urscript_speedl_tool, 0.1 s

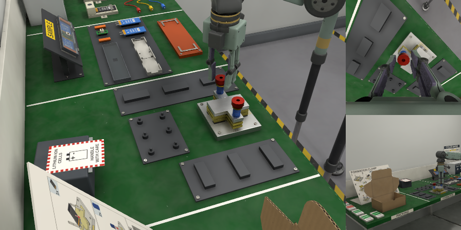R 104 490 719, 0 100 0, 84 0 -55, 37. Base. Camera 589, -2 65 76, 100 3 0

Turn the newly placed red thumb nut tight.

speedl(in_tool([0.002, -0.002, -0.002, 0.02, 0.00, -1.10]), a=5)
rq_move(176)
set_base([0.000, 0.000, 0.00])
